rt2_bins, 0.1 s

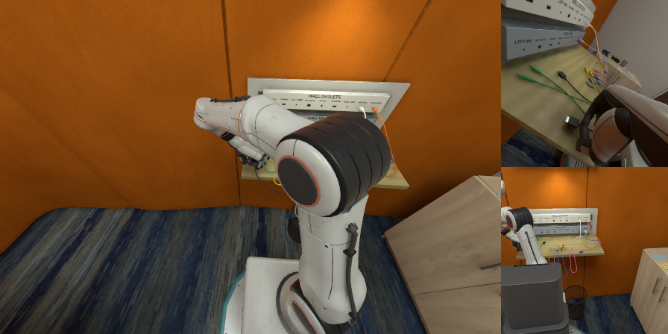R 509 178 894, 4 -3 -100, 0 -100 3, 0, tips 24 55 155, 27 75 157, 9 63 95, -14 59 84, -31 58 76. Base. Camera 20 163 1418, 67 4 -74, 7 -100 0

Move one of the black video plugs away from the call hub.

0 128 127 125 128 127 132 255 128 128 128 128 128 128 128 128 128 128 128 128 128 128 128 128 128 128
